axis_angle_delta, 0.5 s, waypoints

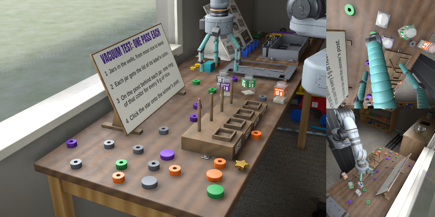R 562 -36 127, 0 0 -100, -31 -95 0, 128. Base. Camera -234 1090 590, 63 -65 -42, -73 -68 -4

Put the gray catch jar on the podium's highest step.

position: 1.0 -2.1 1.1; rotation: 0.01 -0.07 -1.00 1.8
